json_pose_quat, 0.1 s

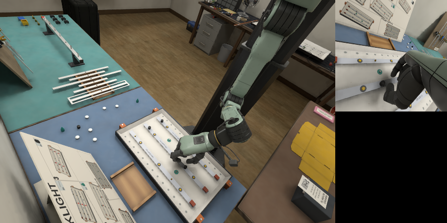R 568 41 834, 3 -3 -100, 64 -76 4, 10, tips 22 36 129, 24 76 131, 8 52 88, -13 48 79. Base. Camera 975 104 1469, -63 -32 -70, -63 74 23
{"arm": {"position": [0.568, 0.041, 0.834], "rotation": [0.020, 0.939, 0.343, 0.011], "gripper": 0.010, "thumb": [0.022, 0.036, 0.129], "index": [0.024, 0.076, 0.131], "middle": [0.008, 0.052, 0.088], "ring": [-0.013, 0.048, 0.079]}, "base": [0.000, 0.000, 0.000]}

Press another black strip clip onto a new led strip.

{"arm": {"position": [0.555, 0.002, 0.841], "rotation": [0.021, 0.962, 0.272, 0.009], "thumb": [0.022, 0.035, 0.129], "index": [0.024, 0.077, 0.131], "middle": [0.008, 0.052, 0.090], "ring": [-0.013, 0.048, 0.080]}}
